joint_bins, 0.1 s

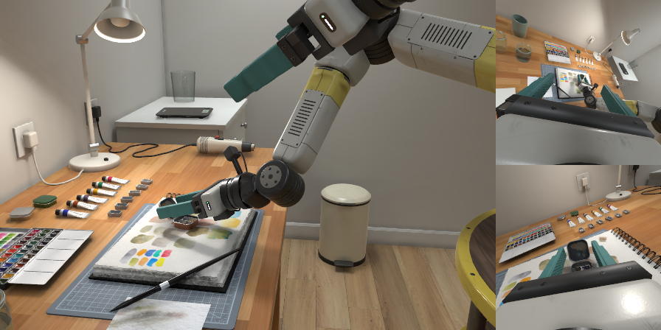R joints 40 66 31 105 3 -60 141, 782 -333 61, 90 -28 -34, -29 -96 0, 60. L joints -8 -5 -3 136 93 24 87, 551 15 400, 67 -55 -50, -39 -83 40, 110. Camera 498 542 445, 13 -94 -30, -99 -14 0

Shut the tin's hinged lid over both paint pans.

124 121 126 125 147 146 120 140 128 128 128 128 128 128 128 255
